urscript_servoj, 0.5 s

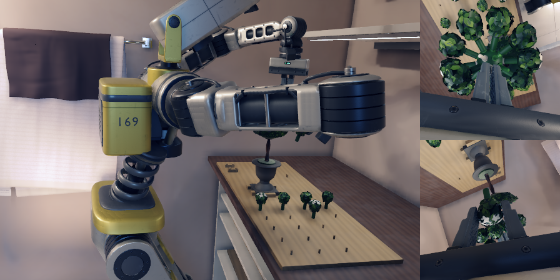R joints 111 63 -105 119 -43 45 144, 389 -87 1064, 5 81 -58, -97 18 17, 34. L joints 120 24 -94 89 -63 99 -68, 427 75 1122, 0 0 -100, -72 69 0, 4. Torso joints 387. Base. Camera -163 -886 1255, 33 91 -25, 94 -33 6
servoj([1.9334, 1.0964, -1.8389, 2.0701, -0.7444, 0.7881, 2.5073]) # right
rq_move(176) # right
servoj([2.0916, 0.4204, -1.6448, 1.5480, -1.0994, 1.7199, -1.1907]) # left
rq_move(246) # left
set_torso([0.387])
set_base([0.000, 0.000, 0.0000])

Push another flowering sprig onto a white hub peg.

servoj([2.0393, 0.8770, -1.7762, 1.9446, -0.6674, 0.6215, 2.8021]) # right
rq_move(179) # right
rq_move(255) # left
set_base([0.000, 0.000, -0.0005])
